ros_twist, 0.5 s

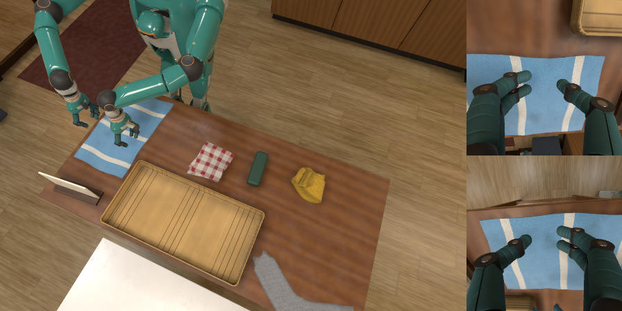R 582 -98 884, 6 0 -100, -100 1 -6, 36, tips 0 -27 146, 12 26 147, -12 26 147. L 590 110 884, 8 1 -100, 100 -1 8, 36, tips 0 27 146, 12 -26 147, -12 -26 147. Base. Camera 922 736 1878, -40 -18 -90, -42 91 0

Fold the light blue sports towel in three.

right_twist: {linear: {x: 0.000, y: 0.000, z: 0.000}, angular: {x: 0.00, y: 0.00, z: 0.00}}
right_gripper: {position: 0.035}
right_thumb: {thumb_x: 0.000, thumb_y: 0.000, thumb_z: 0.000}
right_index: {index_x: 0.000, index_y: 0.000, index_z: 0.000}
right_middle: {middle_x: 0.000, middle_y: 0.000, middle_z: 0.000}
left_twist: {linear: {x: 0.000, y: 0.000, z: 0.000}, angular: {x: 0.00, y: 0.00, z: 0.00}}
left_gripper: {position: 0.036}
left_thumb: {thumb_x: 0.000, thumb_y: 0.000, thumb_z: 0.000}
left_index: {index_x: 0.000, index_y: 0.000, index_z: 0.000}
left_middle: {middle_x: 0.000, middle_y: 0.000, middle_z: 0.000}
cmd_vel: {linear: {x: -0.002, y: -0.016}, angular: {z: 0.000}}
